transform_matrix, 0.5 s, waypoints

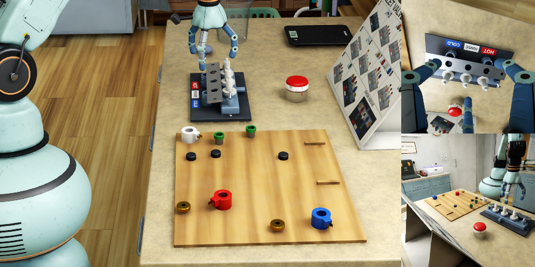R 359 -446 991, 1 0 -100, 95 -31 1, 109, tips 0 -63 147, 54 31 147, -54 31 146. Base. Camera -1285 -414 1697, 87 0 -50, -1 -100 -2
matrix: 0.308 0.951 0.007 0.359 0.951 -0.308 -0.002 -0.446 0.000 0.008 -1.000 0.991; gripper: 0.109; thumb: 0.000 -0.063 0.147; index: 0.054 0.031 0.147; middle: -0.054 0.031 0.146
base: 0.000 0.000 0.000

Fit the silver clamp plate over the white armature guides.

matrix: -0.363 0.932 0.003 0.354 0.932 0.363 -0.004 -0.450 -0.005 0.001 -1.000 0.991; gripper: 0.110; index: 0.055 0.031 0.147; middle: -0.054 0.031 0.147
